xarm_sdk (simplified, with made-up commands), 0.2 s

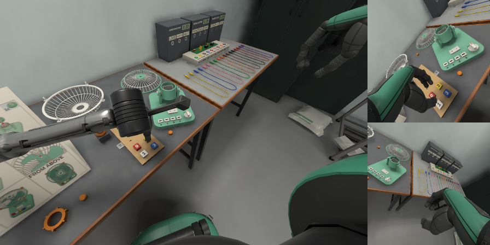R 341 -420 327, 0 0 -100, 100 1 0, 28, tips 16 26 124, 23 69 125, 6 69 125, -10 40 65, -21 40 59. L 415 -1 116, 0 -1 -100, -99 -12 0, 30, tips 15 -24 125, 24 -69 125, 7 -69 125, -10 -40 66, -22 -39 60. Base. Camera 144 -26 467, 61 -23 -76, -30 -95 5
right.set_servo_cartesian([340.9, -419.6, 326.8, 179.7, 0.1, 90.4])
right.set_gripper_position(248)
right.move_thumb(15.6, 26.4, 123.9)
right.move_index(23.2, 69.4, 125.0)
right.move_middle(6.4, 69.4, 124.7)
right.move_ring(-10.1, 40.3, 64.7)
right.move_little(-21.4, 39.5, 58.7)
left.set_servo_cartesian([415.2, -0.5, 116.1, 179.8, -0.4, -83.1])
left.set_gripper_position(270)
left.move_thumb(15.0, -23.8, 124.5)
left.move_index(23.8, -69.1, 125.1)
left.move_middle(6.7, -69.3, 125.0)
left.move_ring(-9.6, -40.5, 65.8)
left.move_little(-21.6, -38.8, 59.8)
base.move(0.0, 0.0, 0.0)

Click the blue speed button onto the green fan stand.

right.set_gripper_position(226)
right.move_thumb(15.2, 26.0, 123.7)
right.move_index(23.8, 67.7, 124.7)
right.move_middle(6.4, 68.7, 124.7)
right.move_ring(-10.0, 40.3, 65.5)
right.move_little(-21.1, 39.6, 58.8)
left.set_servo_cartesian([406.9, 11.6, 104.2, 179.7, 0.2, -73.6])
left.set_gripper_position(268)
left.move_thumb(15.2, -23.9, 123.7)
left.move_middle(6.7, -69.4, 125.0)
left.move_ring(-9.7, -40.8, 65.6)
left.move_little(-21.4, -39.1, 59.0)
